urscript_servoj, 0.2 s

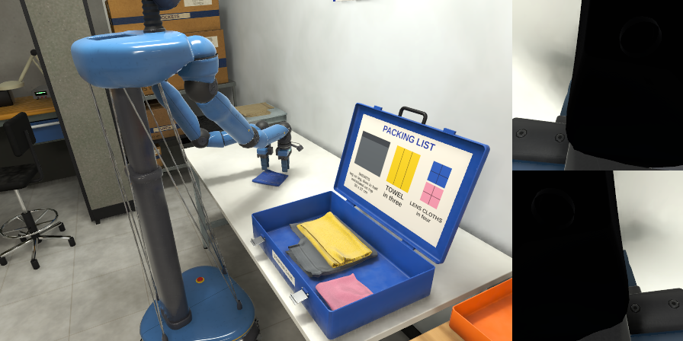R joints -22 36 48 1 -82 -103, 607 1 41, 4 3 -100, 82 58 5, 26. L joints -16 18 77 -2 -94 -39, 542 94 42, 4 3 -100, -82 -57 -5, 24. Torso joints 737. Base. Camera -447 -1327 850, 49 76 -43, 82 -57 -7
servoj([-0.3853, 0.6358, 0.8401, 0.0130, -1.4233, -1.8025]) # right
rq_move(185) # right
servoj([-0.2780, 0.3225, 1.3525, -0.0419, -1.6427, -0.6861]) # left
rq_move(190) # left
set_torso([0.737])
set_base([0.000, 0.000, 0.0000])

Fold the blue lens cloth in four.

servoj([-0.3812, 0.5815, 1.0000, 0.0210, -1.5021, -1.8057]) # right
rq_move(169) # right
servoj([-0.2954, 0.3031, 1.4468, -0.0622, -1.7016, -0.6747]) # left
rq_move(174) # left
set_base([0.000, 0.000, 0.0002])
